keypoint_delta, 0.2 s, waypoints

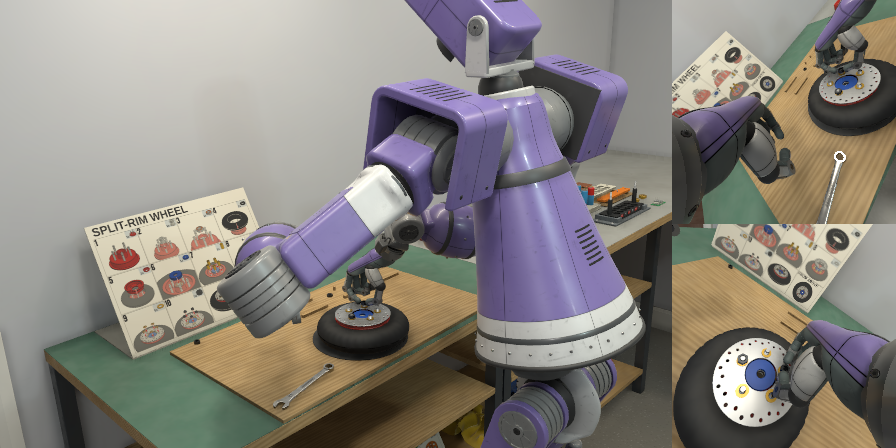R 33 643 1384, -1 99 -14, -76 8 65, 6, tips 17 32 106, 18 62 108, 6 44 74, -10 40 65. L -110 587 1217, 0 100 0, 24 0 -97, 9, tips 17 -30 106, 18 -64 108, 6 -43 74, -10 -40 66. Base. Camera 709, -1 31 95, 100 5 0

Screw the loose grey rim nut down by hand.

R499500501502502512499498487t500500500i500500500m500500500r500500500 L500500500501500495498500504t500500500i501500500m500500500r500500500 B500500500
